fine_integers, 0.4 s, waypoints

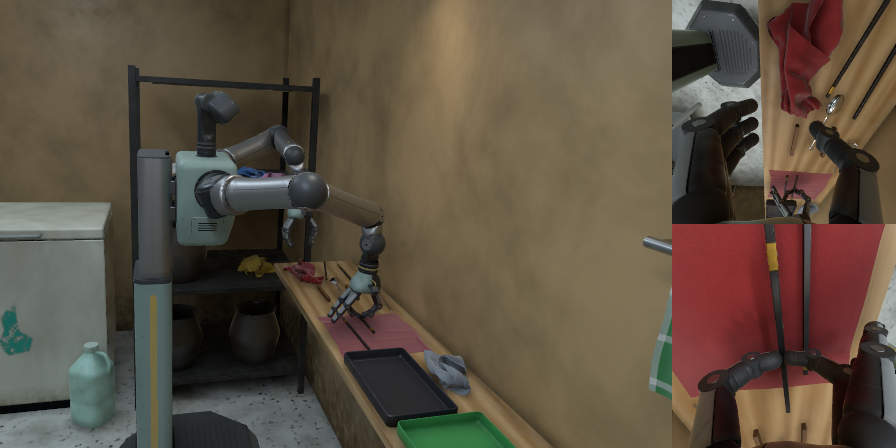R 479 -396 30, -9 1 -100, -100 -3 9, 1, tips 0 -12 129, 23 91 138, 0 7 130, -23 87 141. L 395 56 145, 1 -14 -99, 100 2 1, 59, tips 0 39 145, 23 -38 146, 0 -38 147, -23 -37 147. Base. Camera -91 -1903 691, 29 93 -23, 96 -29 6
47862,-39575,2957,22100,-21492,-1074,121,0,-1159,12885,2303,9127,13849,0,732,13041,-2303,8713,14097,39488,5584,14544,21234,21603,-1461,5910,0,3910,14515,2303,-3787,14638,0,-3769,14663,-2303,-3743,14654,0,0,0

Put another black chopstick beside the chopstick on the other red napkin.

48010,-44179,1882,22077,-21475,-1014,0,0,-943,12696,2303,9125,13876,0,298,12799,-2303,8678,14118,39493,5593,14540,21237,21605,-1454,5965,0,3869,14519,2303,-3822,14642,0,-3724,14655,-2303,-3709,14667,5,0,-1
